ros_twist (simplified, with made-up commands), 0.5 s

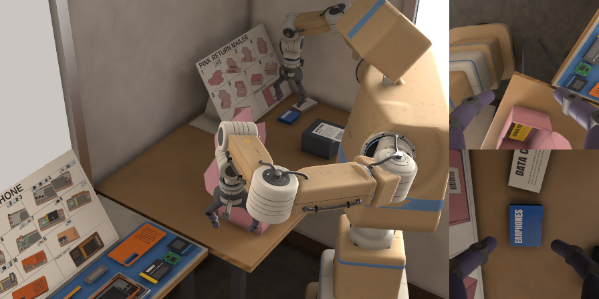R 274 -672 880, 0 0 -100, -88 47 0, 65, tips 0 -42 147, 0 40 146. L 374 204 1020, -1 -17 -98, 100 -4 0, 72, tips 0 44 146, 0 -44 146. Base. Camera 227 1471 2135, 11 -82 -57, -99 -13 0

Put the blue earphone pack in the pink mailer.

right_twist: {linear: {x: -0.001, y: -0.003, z: -0.109}, angular: {x: 0.01, y: 0.01, z: 0.03}}
right_gripper: {position: 0.075}
right_thumb: {thumb_x: 0.000, thumb_y: -0.004, thumb_z: -0.001}
right_index: {index_x: 0.000, index_y: 0.005, index_z: 0.000}
left_twist: {linear: {x: 0.000, y: 0.000, z: 0.000}, angular: {x: 0.00, y: 0.00, z: 0.00}}
left_gripper: {position: 0.071}
left_thumb: {thumb_x: 0.000, thumb_y: 0.000, thumb_z: 0.000}
left_index: {index_x: 0.000, index_y: 0.000, index_z: 0.000}
cmd_vel: {linear: {x: 0.000, y: 0.000}, angular: {z: 0.000}}
